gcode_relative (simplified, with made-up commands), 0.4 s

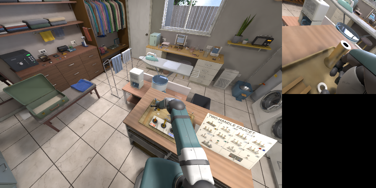R 700 253 30, -2 17 -99, 99 12 0, 20, tips 16 23 106, 17 72 108, 6 44 75. Base. Camera 17 199 941, 66 22 -72, 32 -95 0

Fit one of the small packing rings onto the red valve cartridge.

G91 G1 X-0.1 Y0.1 Z-1.4 A0.0 B0.0 C0.0 S9.5
M100 (thumb) 0.4 4.2 -1.1
M100 (index) 0.8 -4.5 -1.5
M100 (middle) -0.2 0.1 -1.0
